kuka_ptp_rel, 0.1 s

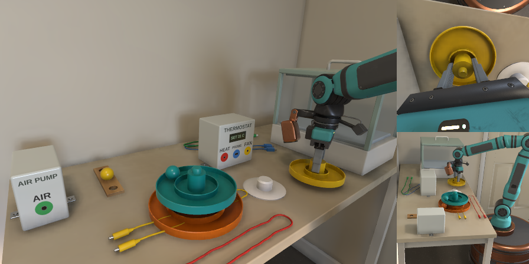R joints 20 -15 126 0 69 -43, 453 -145 46, 0 0 -100, -38 92 0, 41. Camera 107 513 349, 79 -53 -31, -55 -84 3

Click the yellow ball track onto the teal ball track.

PTP_REL {A1 -1.88, A2 -0.63, A3 -1.22, A4 -0.01, A5 1.84, A6 1.89}
GRIP(1.4)
